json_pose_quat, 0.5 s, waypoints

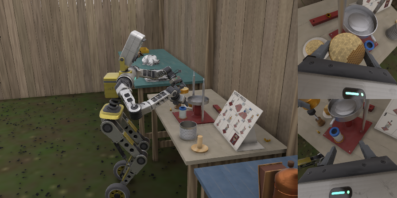R 476 -188 186, 37 65 -67, 87 -50 0, 72. L 490 122 196, 62 -38 -69, -52 -85 0, 98. Base. Camera 413 -2215 946, -8 94 -33, 100 8 -3
{"right": {"position": [0.476, -0.188, 0.186], "rotation": [0.204, -0.790, -0.458, -0.354], "gripper": 0.072}, "left": {"position": [0.490, 0.122, 0.196], "rotation": [0.107, 0.885, -0.250, 0.378], "gripper": 0.098}, "base": [0.000, 0.000, 0.000]}

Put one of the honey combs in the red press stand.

{"left": {"position": [0.533, 0.031, 0.212], "rotation": [0.060, 0.909, -0.130, 0.391], "gripper": 0.095}}
